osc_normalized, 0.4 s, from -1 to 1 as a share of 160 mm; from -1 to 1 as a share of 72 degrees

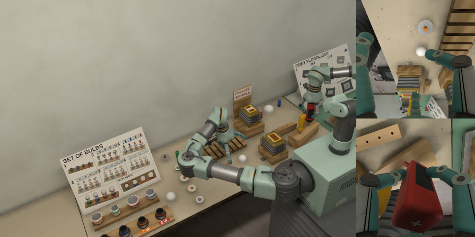R 475 -344 159, 0 0 -100, -72 -70 0, 40, tips 0 -26 145, 26 14 146, -26 14 146. L 484 163 160, 0 -21 -98, 87 48 -11, 121, tips 0 27 146, 71 -41 147, -83 -48 140. Base. Camera -520 794 1344, 72 -28 -63, -44 -89 -12

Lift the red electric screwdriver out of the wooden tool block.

[-0.001, 0.000, 0.132, 0.000, 0.000, 0.000, 0.64, 0.000, 0.000, 0.000, -0.007, 0.001, 0.000, 0.000, 0.000, 0.000, 0.000, 0.000, 0.000, 0.000, 0.000, 0.000, -0.70, 0.000, 0.000, 0.000, 0.000, 0.000, 0.000, 0.000, 0.000, 0.000, 0.000, 0.000, 0.000]
